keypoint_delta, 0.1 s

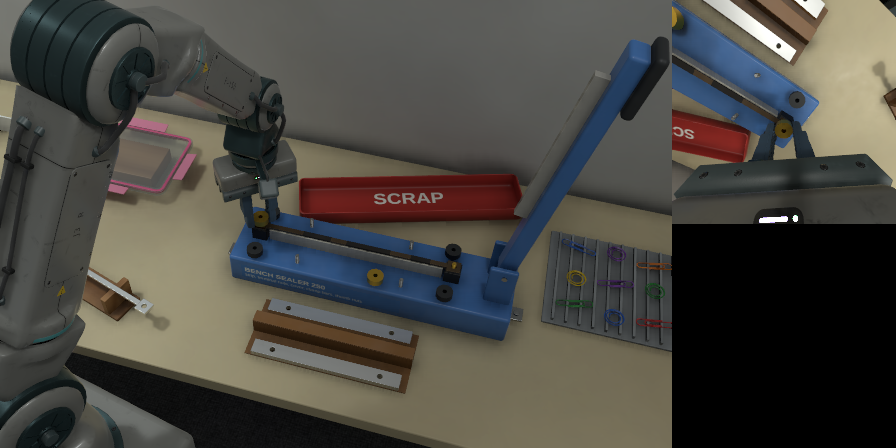R -99 853 771, 1 100 1, -92 1 -39, 24. Base. Camera 951, 1 75 66, 100 -2 0

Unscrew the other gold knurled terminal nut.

R499500498473501498528500500 B500500500
